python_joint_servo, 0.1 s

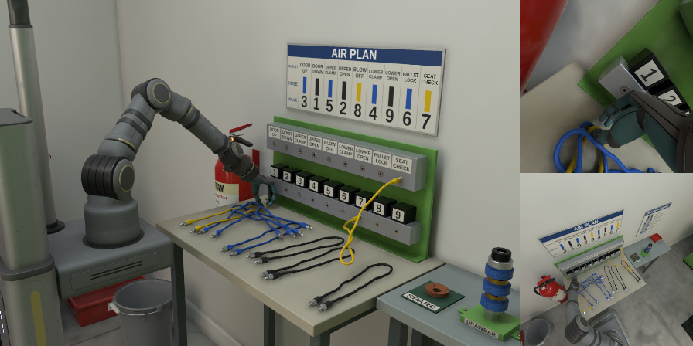R joints -35 44 -29 97 -18 7 48, 598 73 870, 6 -6 -100, 98 -20 7, 14, tips 13 26 104, 17 52 105, 3 52 105. Torso joints 554. Base. Camera -355 -1158 1426, 58 77 -28, 80 -60 0
arm.servo_j([-0.611, 0.763, -0.500, 1.699, -0.323, 0.127, 0.839])
arm.gripper.move(0.014)
arm.move_thumb(0.013, 0.026, 0.104)
arm.move_index(0.017, 0.052, 0.105)
arm.move_middle(0.003, 0.052, 0.105)
torso.move(0.554)
base.move(0.000, 0.000, 0.000)

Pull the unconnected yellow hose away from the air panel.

arm.servo_j([-0.595, 0.777, -0.483, 1.685, -0.342, 0.130, 0.811])
arm.move_thumb(0.013, 0.025, 0.104)
